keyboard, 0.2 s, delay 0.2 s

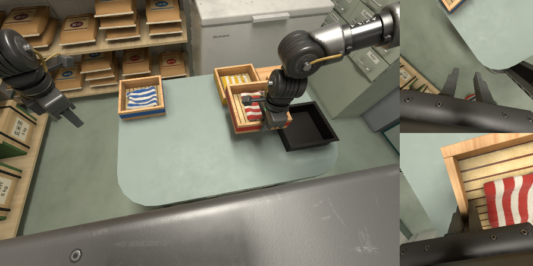R 222 556 340, 0 100 0, -13 0 99, 10. L -350 426 286, 1 100 1, 77 0 -63, 31. Camera 687, 0 87 49, 100 0 0

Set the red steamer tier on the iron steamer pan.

R> d30 f1 s6 x10
